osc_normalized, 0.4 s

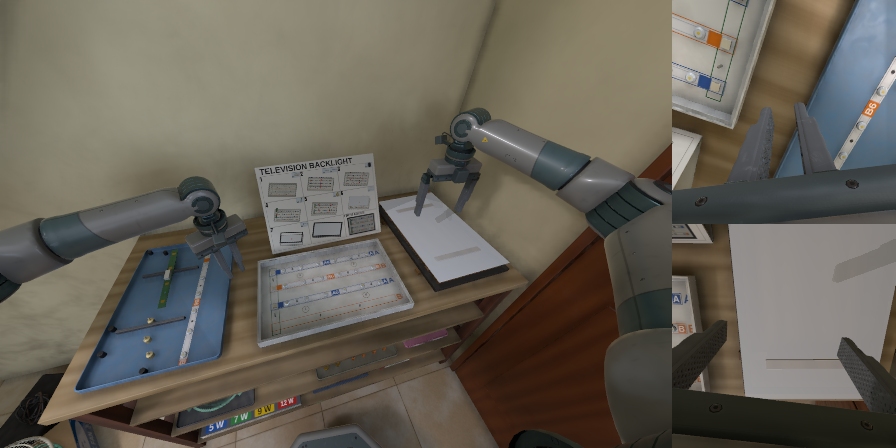R 660 -415 173, 0 0 -100, 0 -100 0, 128. L 582 225 77, 1 0 -100, -59 81 0, 25. Base. Camera 140 -12 611, 75 -10 -66, -14 -99 0

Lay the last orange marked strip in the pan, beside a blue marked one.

[0.000, 0.002, 0.001, 0.000, 0.000, 0.000, -1.00, -0.072, 0.414, -0.005, 0.001, -0.005, -0.447, 0.61, 0.000, 0.000, 0.000]
